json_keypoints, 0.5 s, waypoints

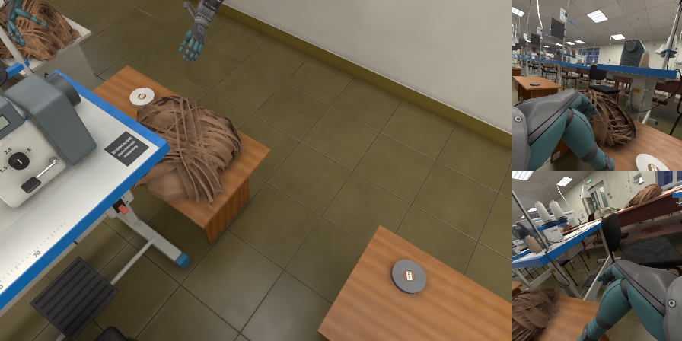R 531 -75 712, -11 80 -59, 99 13 0, 96, tips 15 -12 123, 21 106 124, 4 106 125, -13 107 122. L 190 394 604, 73 -23 -64, -51 -80 -30, 84, tips 15 3 124, 21 -95 125, 4 -97 125, -12 -97 122. Base. Camera 1027 1348 1611, -44 -31 -84, -57 82 0
{"right": {"points": [544.3, -171.2, 782.8, 473.6, -82.7, 712.6, 588.6, -67.3, 712.2], "thumb": [14.9, -12.0, 123.1], "index": [21.1, 105.6, 124.2], "middle": [3.9, 106.3, 125.3], "ring": [-12.6, 106.7, 121.6]}, "left": {"points": [101.9, 421.3, 681.2, 163.0, 352.3, 588.3, 216.6, 436.1, 619.9], "thumb": [15.2, 3.4, 124.2], "index": [21.0, -95.1, 125.4], "middle": [4.0, -96.8, 125.3], "ring": [-12.5, -97.2, 121.7]}, "base": [0.0, 0.0, 0.000]}

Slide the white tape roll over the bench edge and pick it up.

{"left": {"points": [186.3, 361.9, 645.8, 255.4, 316.9, 552.0, 283.2, 377.9, 568.7], "thumb": [16.2, -24.2, 123.4], "index": [21.0, -76.4, 125.6], "middle": [4.0, -82.2, 125.4], "ring": [-12.5, -82.5, 121.7]}}
